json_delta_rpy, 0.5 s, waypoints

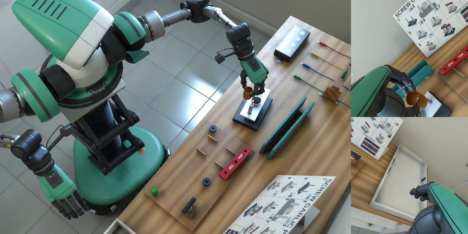R 457 -299 1168, 0 0 -100, 100 0 0, 96, tips 15 -12 123, 21 106 124, 4 106 125, -13 107 122, -28 104 102. L 515 397 1104, 0 0 -100, -100 -1 0, 25, tips 15 -24 124, 24 -65 126, 6 -63 125, -10 -43 56, -22 -42 51. Base. Camera 935 -289 2223, -39 32 -86, 65 76 -2

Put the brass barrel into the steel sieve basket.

{"right": {"position": {"x": 0.0, "y": 0.1, "z": 0.0}}, "left": {"position": {"x": 0.7, "y": 67.7, "z": -76.2}, "rotation": {"roll": 0.0, "pitch": 0.0, "yaw": -0.5}, "grip": 0.10, "thumb": {"thumb_x": 1.6, "thumb_y": -15.1, "thumb_z": -3.4}, "index": {"index_x": -1.8, "index_y": 11.1, "index_z": -3.1}, "middle": {"middle_x": 0.2, "middle_y": 4.3, "middle_z": -1.6}, "ring": {"ring_x": -0.3, "ring_y": 0.5, "ring_z": 0.1}, "little": {"little_x": 0.4, "little_y": 0.0, "little_z": 0.0}}, "base": {"forward": 0.0, "left": 0.1, "turn_left": 0.0}}
